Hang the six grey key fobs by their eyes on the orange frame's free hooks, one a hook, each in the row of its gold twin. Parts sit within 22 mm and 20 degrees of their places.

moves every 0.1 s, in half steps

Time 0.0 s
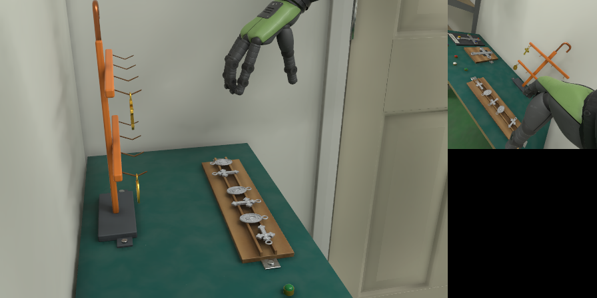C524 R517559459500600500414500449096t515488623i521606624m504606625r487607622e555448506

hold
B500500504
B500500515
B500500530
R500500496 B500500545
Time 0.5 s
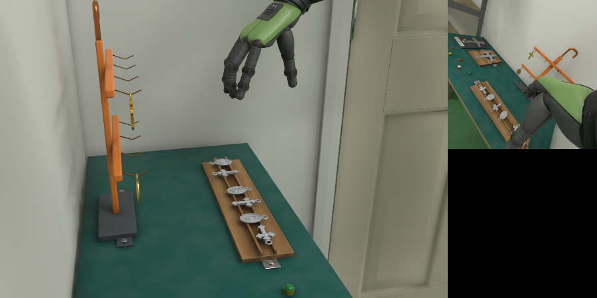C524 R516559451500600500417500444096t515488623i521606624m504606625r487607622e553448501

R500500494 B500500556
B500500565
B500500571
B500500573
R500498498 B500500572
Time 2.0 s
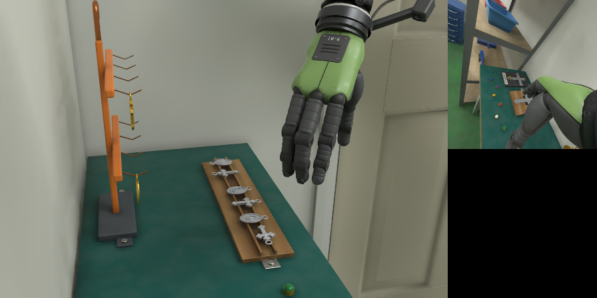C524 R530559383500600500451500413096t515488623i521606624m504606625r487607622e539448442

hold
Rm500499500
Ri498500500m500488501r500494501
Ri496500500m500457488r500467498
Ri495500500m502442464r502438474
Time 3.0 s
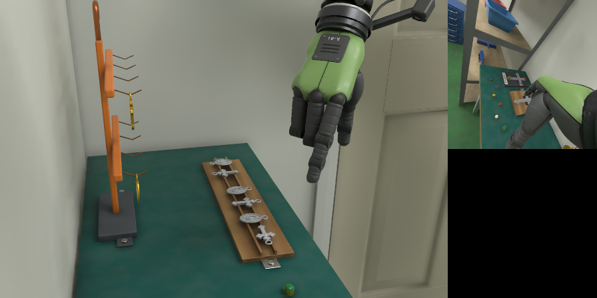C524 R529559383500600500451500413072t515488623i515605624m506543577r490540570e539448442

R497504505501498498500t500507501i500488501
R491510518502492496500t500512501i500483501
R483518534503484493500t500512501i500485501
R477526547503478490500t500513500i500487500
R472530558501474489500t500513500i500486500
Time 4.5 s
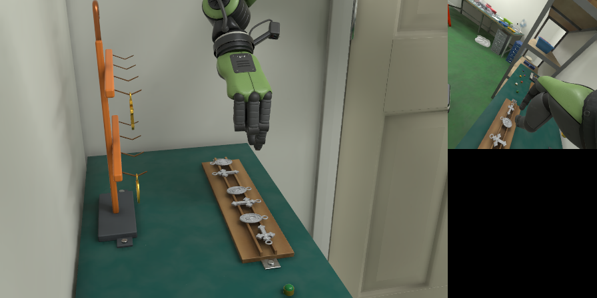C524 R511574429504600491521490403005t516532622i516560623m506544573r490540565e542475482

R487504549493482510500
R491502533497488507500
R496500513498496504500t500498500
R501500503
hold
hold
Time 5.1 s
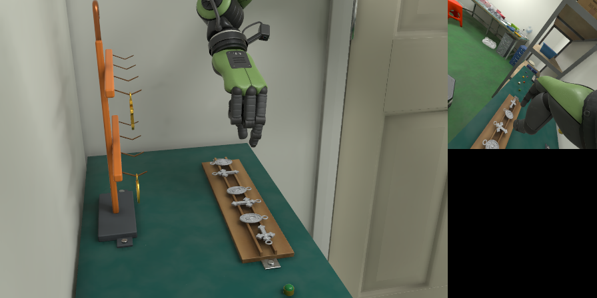C524 R509575437500599487530488405019t515523624i515570625m506544575r490540566e543478485

R500502500
R500514500e500514500
R501532498e500532500
R501546498e500544500
R498554499e501546503
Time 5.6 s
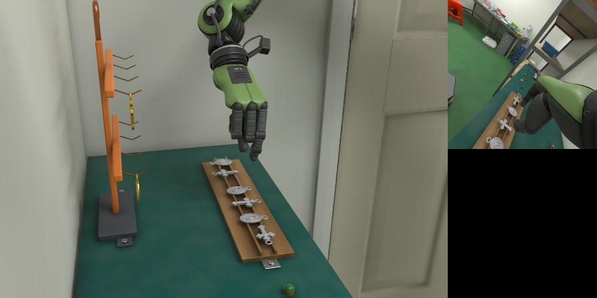C524 R509582437499599487530488405019t515523624i515570625m506544575r490540566e543484485

R498556499e501548503
R498552499e501546503
R498544499e500544500
R496532498e497538496
hold
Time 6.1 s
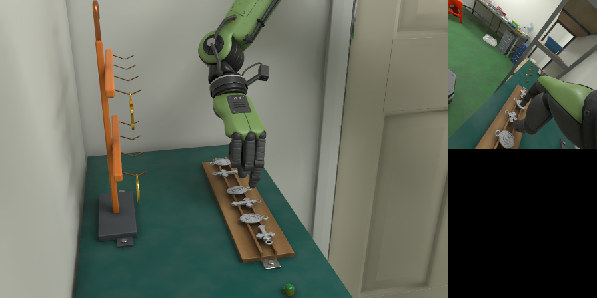C524 R508594437500599487530488405019t515523624i515570625m506544575r490540566e543496485

hold
hold
hold
hold
R499510497502502505500
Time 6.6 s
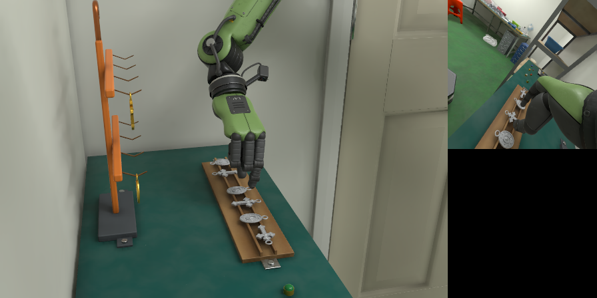C524 R508593437500599487530488405019t515523624i515570625m506544575r490540566e543496485

R501518494502504510500
R500522491503506512500
R497522492505506513500
R497520492505506513500
R499520493505508512500
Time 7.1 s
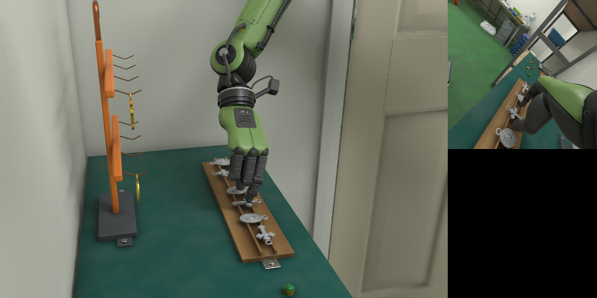C524 R508599435487599491525495403019t515523624i515570625m506544575r490540566e544497486

R501518494504508511500
R502516496502506510500
R501512498502504510500
R503512499501504507500
R503508499501502507500
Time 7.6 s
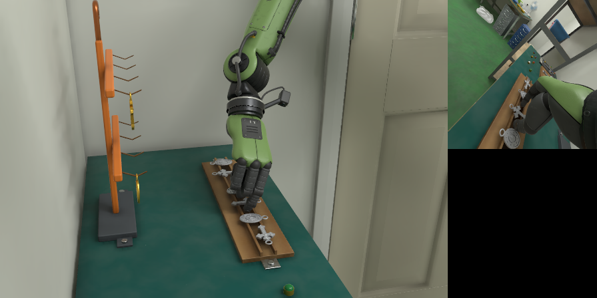C524 R508603435479598494521499402019t515523624i515570625m506544575r490540566e545499488

R500506500500502504500
hold
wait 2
Rt500505500i500496500
hold
Ri500496500
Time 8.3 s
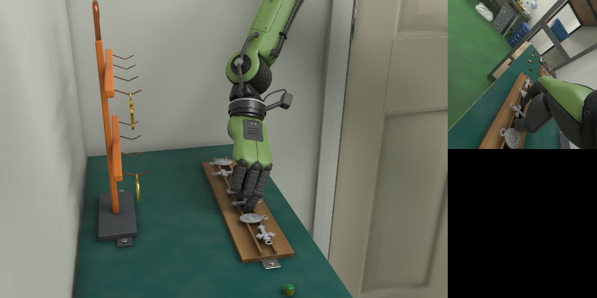C524 R507603435477597495520499402015t515526624i515568625m506544575r490540566e545500489

Rt500504500i500496500
Rt500503500i500496500
Rt500503500i500496500
Rt500503500i500495500
Rt500503500i500495500
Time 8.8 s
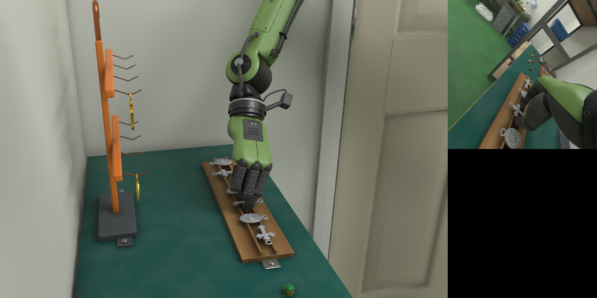C524 R507603435477597495520499402008t515530624i515562625m506544575r490540566e545500489

Rt500504500i500495500
Rt500504500i501495500
Rt500504500i501495500
Rt499500500i500498500
Rt501506498i501493497m500500499r500500499
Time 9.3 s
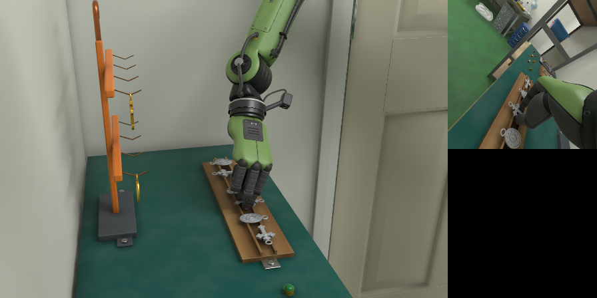C524 R507603435477597495520499402002t515533625i516558626m506544575r490540566e545500489

Rt501513496i502487495m500500497r500500497
Rt502518494i503484493
Rt501514495i502488495m500500497r500500497
Rt501509497i501492497m500500497r500500497
Rt501507498i501494498m500500497
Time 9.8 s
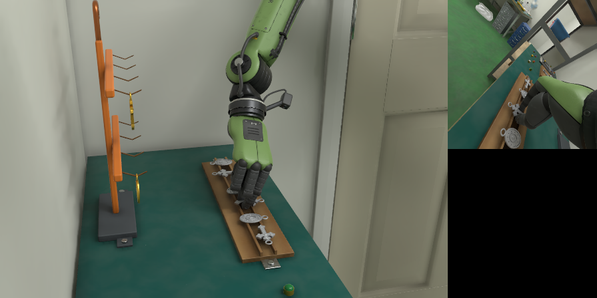C524 R507603435477597495520499402001t515535624i516556625m506544571r490540562e545500489

R500498500i501493498m500500497r500500497
R500494500500498496500m500500497r500500497
R500486500500494491500m500500497
R498478499497492488500
R496472500496492485500m500500497r500501499
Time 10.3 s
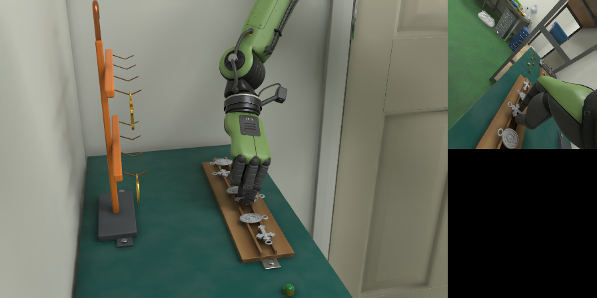C524 R507601434483598493524497403001t515534624i516557625m506544567r490540558e544498487

R497468501494492484500
R499474502497492488500
Rm500500499r500501499
hold
hold
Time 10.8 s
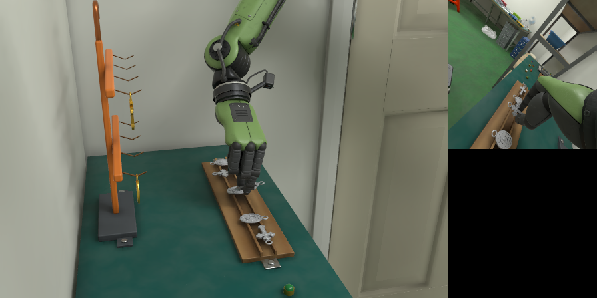C524 R507596435492599490528493404001t515534624i516557625m506544564r490542557e543496485

R495490497500502496500
R487482496499508493500
R478488491502516496500
R475500488504526502500
R471506486505532504500
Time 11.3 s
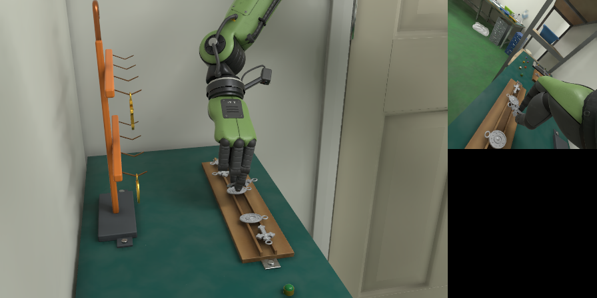C524 R503594433494599492516493402001t515534624i516557625m506544564r490542557e542495484

R469506487505534507500
R467506486503536508500
R469504487503536508500
R469502490501536507500t502509498m500500499r500501499
R469500490500536509500t502508498
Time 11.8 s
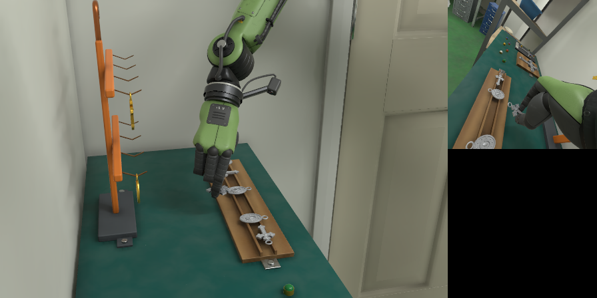C524 R494595430486599499483496401001t515534624i516557625m506544564r490542557e543496484

R472498493498538508500
R474496494497538510500
R476494495497536510500
R478492496496536509500
R477490498494534508500
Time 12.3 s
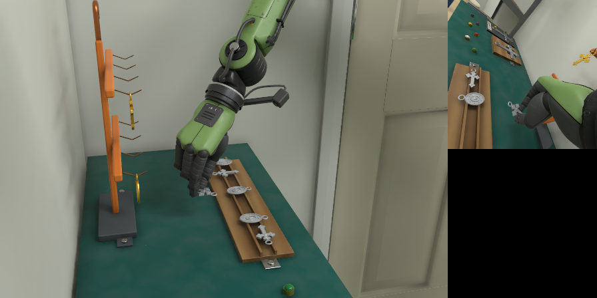C524 R487594429478598503451492413001t516534624i516557625m506544564r490543556e543496486

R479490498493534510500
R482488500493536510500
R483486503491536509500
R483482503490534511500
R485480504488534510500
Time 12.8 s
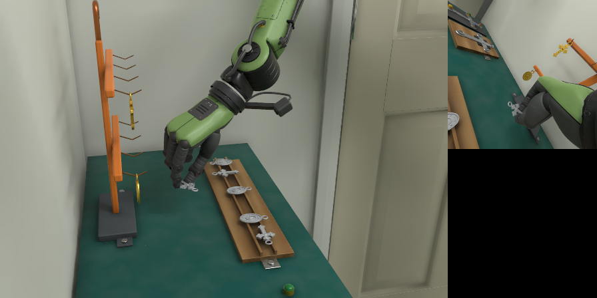C524 R481590429471596504427480435001t516534624i516557625m506544564r490543556e544498487

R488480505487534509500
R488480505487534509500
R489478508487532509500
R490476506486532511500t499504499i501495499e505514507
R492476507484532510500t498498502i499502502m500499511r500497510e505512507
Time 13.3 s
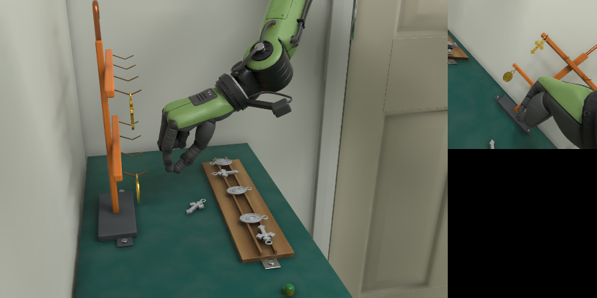C524 R478585431464593502413467463000t517540623i517552624m506544563r490543556e545501489

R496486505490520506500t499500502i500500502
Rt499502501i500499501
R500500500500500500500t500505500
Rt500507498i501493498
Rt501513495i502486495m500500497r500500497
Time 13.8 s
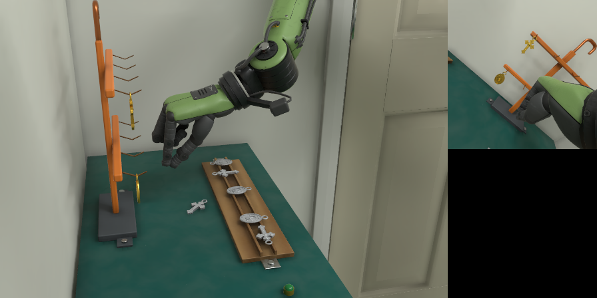C524 R477583431461592501411463473000t515540625i517552626m506543574r490540566e546503490

R506498501502502501500t501513495i502485495
R523498502504508502500t501505497i501495498m500500498r500500498
R538498505503512504500t500492500i499510501m500500501r500500502
R536498504494518504500t500485500i498519501m500500503r500500503
R528500502484522501500
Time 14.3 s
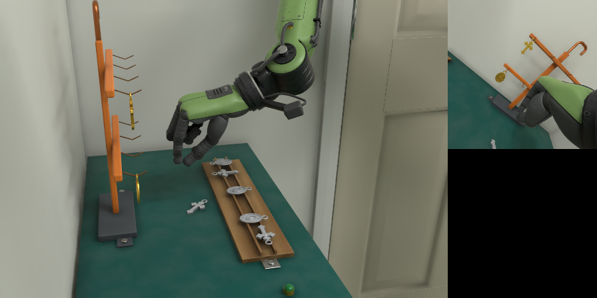C524 R483582432460591504410461481000t515535624i516558626m506543573r490540565e545501489

R520504501476524499500i499510500
R517506497472524498500t500497500
R516508494472526498500
R514508494475528497500
R514508494477528498500
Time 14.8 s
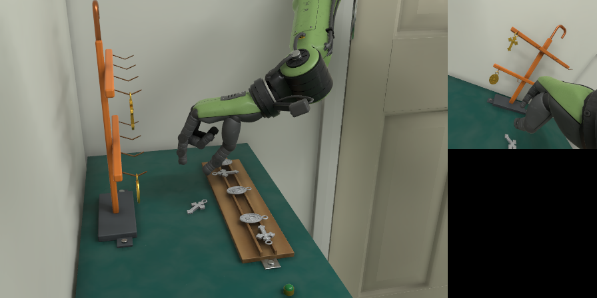C524 R488584431461592492408462512014t515526624i515567626m506543575r490540566e552516494

R516508494477528498500
R517510493478530496500
R515512492480530495500
R515512492480532495500
R516514494480532495500
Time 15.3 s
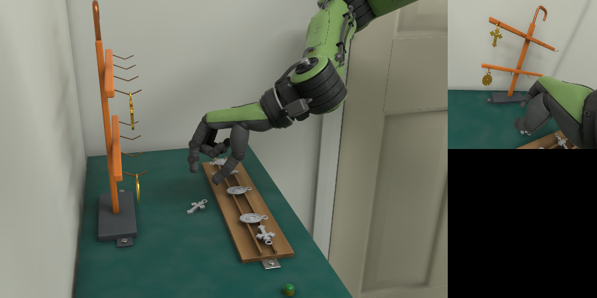C524 R492587429461591484415471544014t515526624i515567626m506543575r490540566e558532492

R517514493483532494500
R517514493486532493500
R520516492486534491500
R520516490486534491500
R520516490488534492500
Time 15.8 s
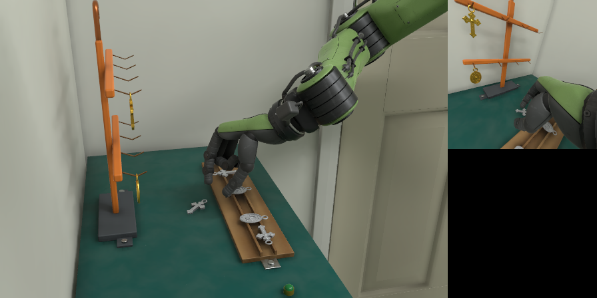C524 R497592426462591483432485572014t515526624i515567626m506543575r490540566e563546483

R520516492489534490500
R520516492491532491500
R518514491494528490500
R515510492495522493500
R510508494498514495500
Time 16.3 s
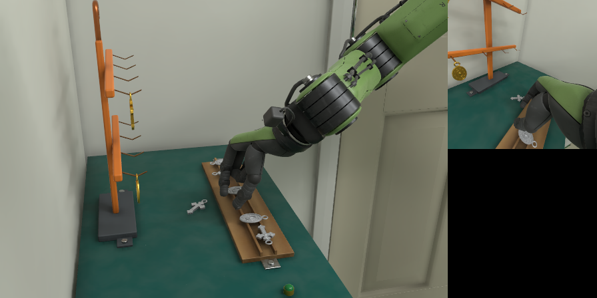C524 R502596424466593486453496588014t515526624i515567626m506543575r490540566e566554473

R505504498499508497500
hold
hold
hold
B500500493
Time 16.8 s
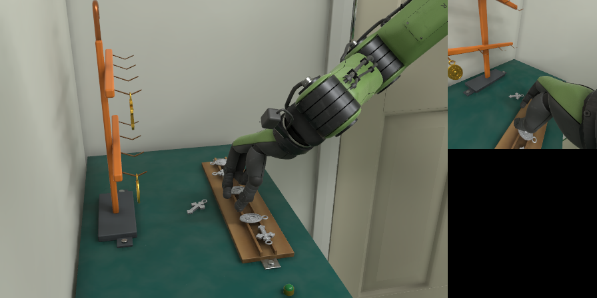C524 R503596424466593487457497590014t515526624i515567626m506543575r490540566e566554472

B500500478
R499500502 B500500460
B500500446
R501500503 B500500440
B500500442
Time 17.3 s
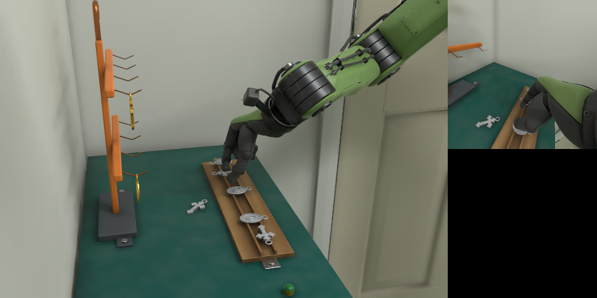C524 R502596452464593493473497596014t515526624i515567626m506543575r490540566e572554486

B500500452
B500500469
hold
R499498496
hold
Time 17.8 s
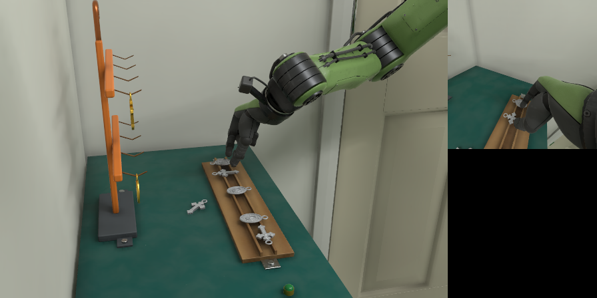C524 R503596464464593495480497598014t515526624i515567626m506543575r490540566e576554495

R500500500
hold
hold
hold
R500514500498500500500
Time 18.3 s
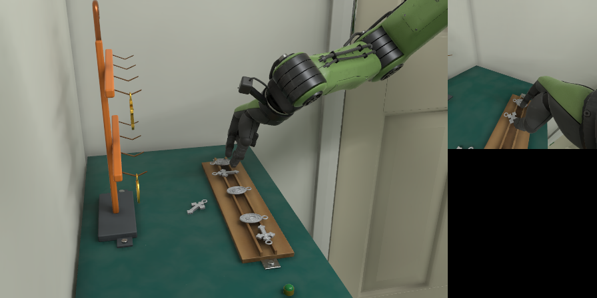C524 R502596464464593495480497598014t515526624i515567626m506543575r490540566e576554495

R498526500496498497500
R498528500
R498524500
R500520498498500500500
R500514498498500500500
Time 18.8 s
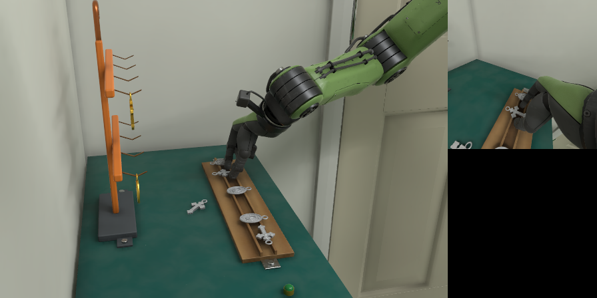C524 R502603464466594492479500598014t515526624i515567626m506543575r490540566e578556494

R502508500
hold
Rt500501500
Rt499501500
R500500500t499505500i500494500
Rt499505500
Rt499505500i500492500
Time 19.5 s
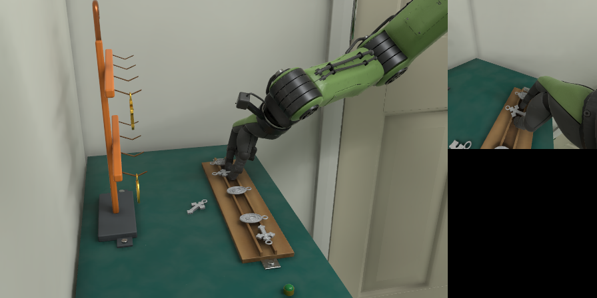C524 R502604464466594492479500598009t516529625i515564626m506543574r490540566e578556494

Rt499505500i501492500
Rt499505500i501493500
Rt499505500i501492499
Rt499501499i500496499
Rt500508497i502490496m500500499r500500499
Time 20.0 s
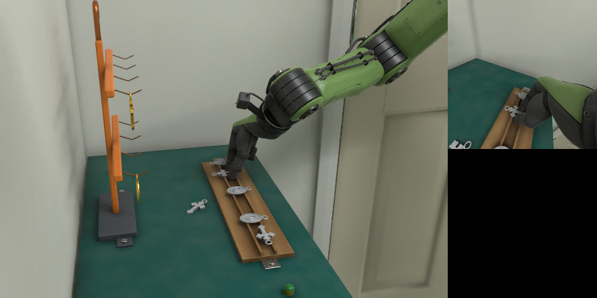C524 R502604464466594492479500598002t516533625i516556626m506543574r490540566e578556494

Rt501515495i503485494m500500497r500500497
Rt501519493i503482492
Rt501514496i502488496m500500497r500500497
Rt500509498i501493498m500500497r500500497
Rm500500497
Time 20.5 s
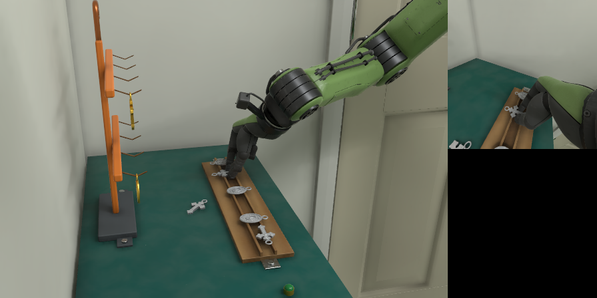C524 R502604464466594492479500598001t516534624i516556626m506544571r490540562e578556494

R500496498t500508498i501491497m500500497r500500497
R500490498m500500497r500500497
R500482500502500500500
R502474500504500501500m500500497r500501498
R500470500504500501500
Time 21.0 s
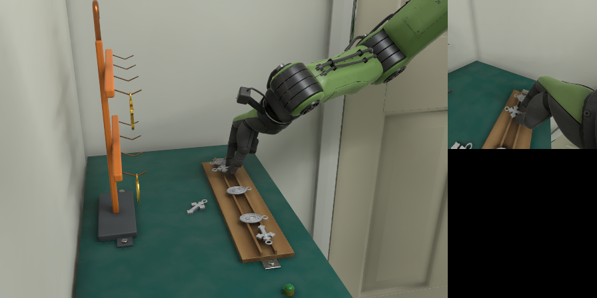C524 R502601464465594493479499598001t516533625i516556626m506544567r490540558e577555494

R500470498504500503500
R500480500m500501498r500501499
hold
R500500500
hold
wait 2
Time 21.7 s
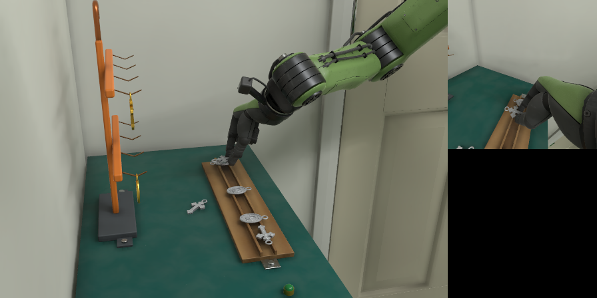C524 R502596464464593495479497598002t516533625i516556626m506545564r490542557e576554495

R496482499499502504500
R492466498498504508500
R482456496495506515500
R474454497492508521500
R468450495488510526500
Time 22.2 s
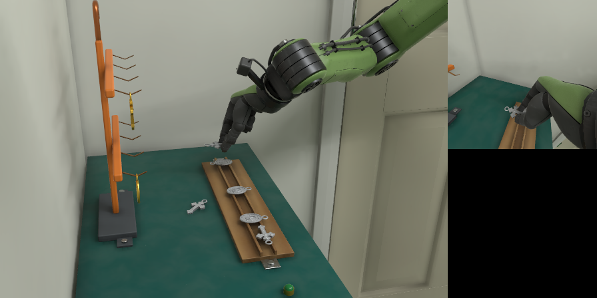C524 R499589464456590494483498598002t516533625i516556626m506545564r490542557e573551496

R466446495486510530500
R464442495483510531500
R464444495483508531500
R464444495482508529500
R464442495482508529500
